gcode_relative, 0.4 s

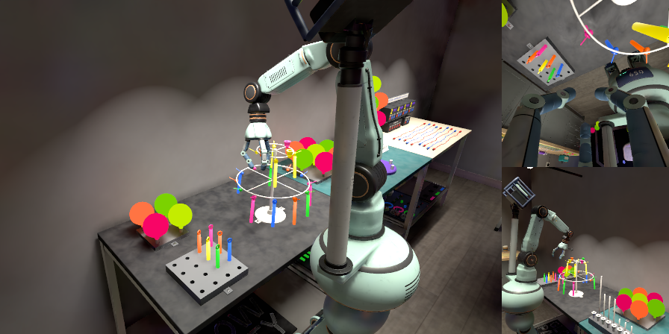R 322 102 1110, -28 20 -94, -85 -51 14, 54, tips 0 -25 147, 21 12 147, -49 28 147. Base. Camera -385 866 1579, 63 -65 -42, -70 -71 4

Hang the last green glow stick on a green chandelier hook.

G91 G1 X-27.8 Y90.1 Z-60.1 A-1.3 B-0.5 C11.6 S53.7
